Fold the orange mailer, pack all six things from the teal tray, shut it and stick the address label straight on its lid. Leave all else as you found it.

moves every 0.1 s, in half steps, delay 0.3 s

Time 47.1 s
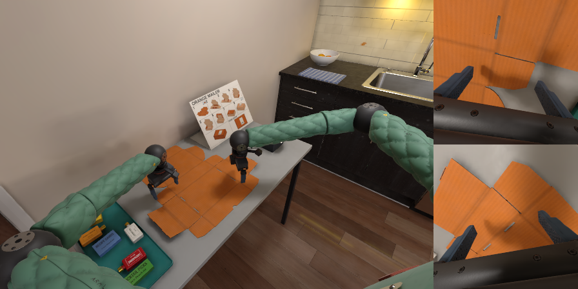C537 R518697440501599512535511407106e643617431 L433699422502600502431503427108e400612302

R500500482
R503500497498498500500
R504498499
hold
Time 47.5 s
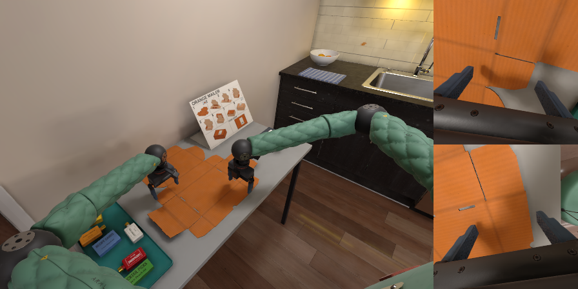C537 R517699425498600502573503431103e642618431 L432699422502600502431503427108e400612302

hold
hold
hold
hold
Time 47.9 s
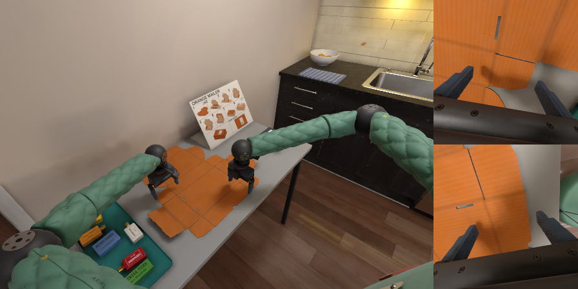C537 R517699425498600502573502431103e642618431 L432699422502600502431503427108e400612302

R502496499
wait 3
L497524495
L493548494
L497540495
L502516500500500500494
L507508506
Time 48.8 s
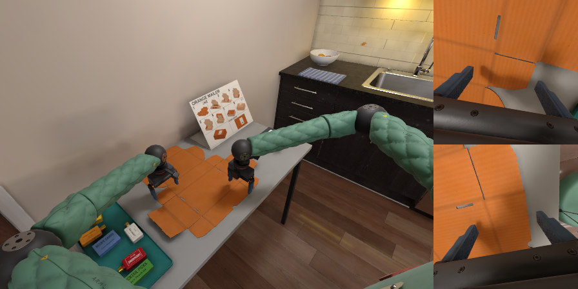C537 R517699425498600502573502431103e642618431 L432703422502600502431503427108e400615302

L511512507500500502500
L509518504497500503495
L505524503
L504526501495500503494
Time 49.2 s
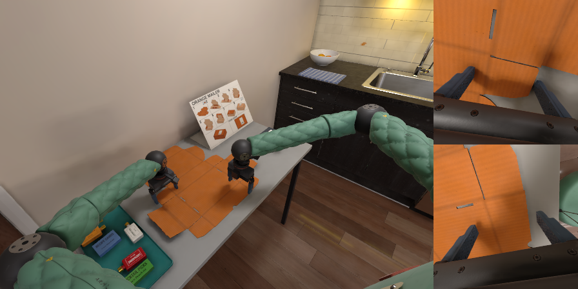C537 R517699425498600502573502431103e642618431 L432707422502600502432503427102e401616303

L504524499492500506500
L504520499486500513494
L504514499478500521500
L504508499468500529500
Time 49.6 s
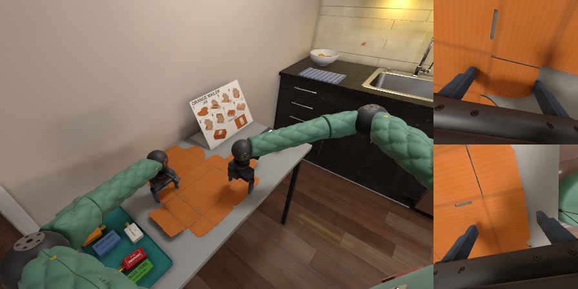C537 R517699425498600502573502432103e642618431 L432707423502600502431502427100e402616304

L506504500463500534500
L510502502458500537504
L510500502457500541504
L512502503459500539504
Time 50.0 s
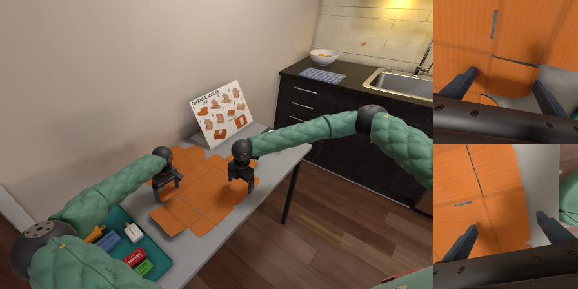C537 R517699425498600502573502431103e642618431 L433705424489599488432484428098e407612315

L510504502463500534504e578504602
L508510500474500522504
R499502498 L503512495487500511509
R493524494 L499508489
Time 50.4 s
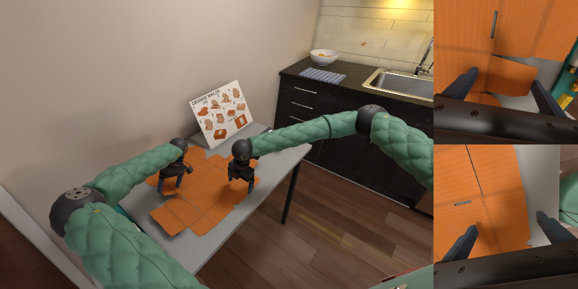C537 R518699425498600502573502431103e642618431 L434701425467588466440453436093e417609330

R492544492 L495498486500500498514
R493538494 L490480481517500484500
R494516499502500500497 L497470479533500467500
R494506500500500500500 L520466468538500462497
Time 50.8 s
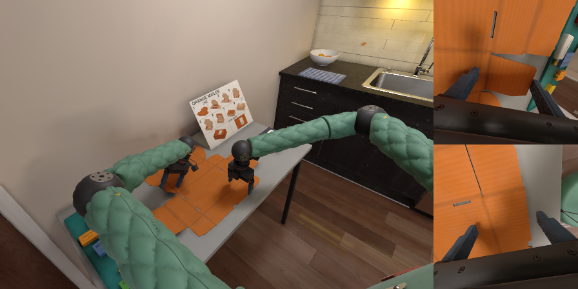C537 R517704425498600501573502431103e640622431 L435699426458580456445440442097e422606336

R494512500498500500494 L553478460532498463494
R498518501499500498500 L577496457520498468500
R501526502497500497494e476514498 L589506458511498474494
R501526502495500497500 L593508459506498477500
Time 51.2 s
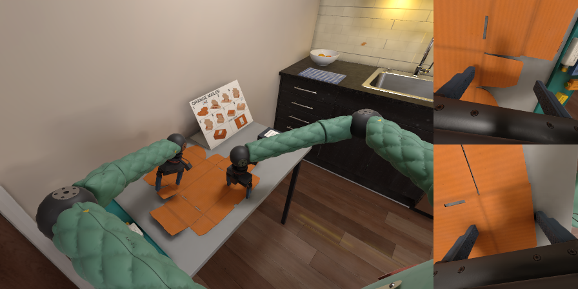C537 R515707426498600502573503431098e640623430 L437694421479595476434468432102e408605317

R501526502492500492494 L596510456506498477494e491526479
R500520502487500486500 L594510455506498477500e492522482
R502516500479500478500 L589512458505498479494
R502510500473500468500 L560536474504498484500
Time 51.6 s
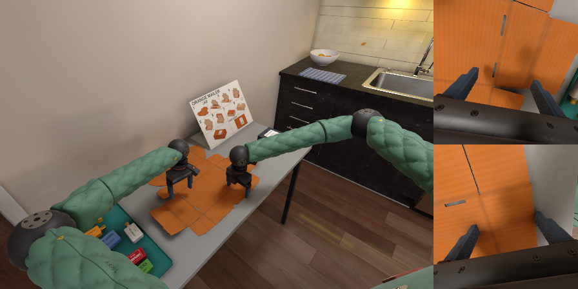C537 R515707426498600502573503431097e638622430 L456695411498599484431487429085e403610309

R502506500468500463504 L532556489503500488494
R500504500464500462500 L513544497
R500504500466500463504 L506512500500500498496
R502504499466500463504
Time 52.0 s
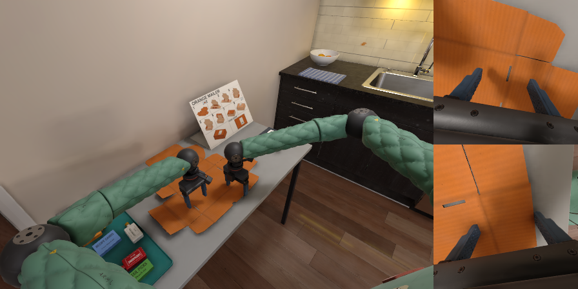C537 R514705427511599489572484432094e629622431 L471701404511599488431499428073e402617306

R502504499469500466504
R505504497477500476508
R508506494487500486510
R513498491492500492500e479508495
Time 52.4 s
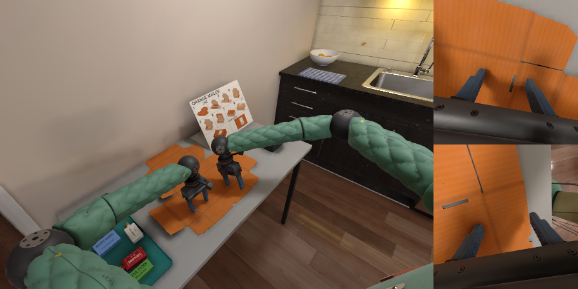C537 R512702428533589469565454439079e615623429 L472705404513598488431500428069e403618306

R515488489499502498526e492496500
R516468492516504517500
R518450500535512533500
R518454533538538528500
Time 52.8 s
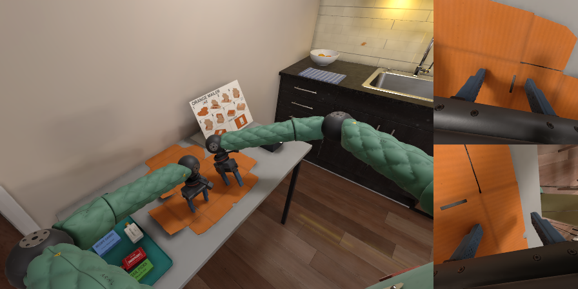C537 R513699428539584463561446442097e613622429 L472705404513598488431500428069e403618305

R516480566528564513500e550488504
R514502586521578505500e529504501
R513512590516580502503e521512499
R514514590514580501500e515510500
